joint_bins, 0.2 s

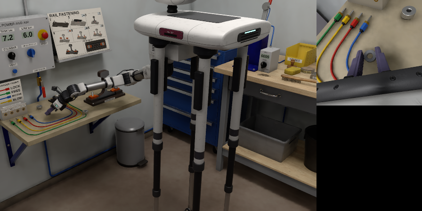R joints 14 66 -91 93 -152 54 53, 797 411 45, 60 49 -64, 63 -78 0, 26. Torso joints 590. Base. Camera -923 1227 880, 64 -66 -41, -72 -70 0

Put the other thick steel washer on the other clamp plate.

147 131 125 150 126 141 136 0 128 128 128 128
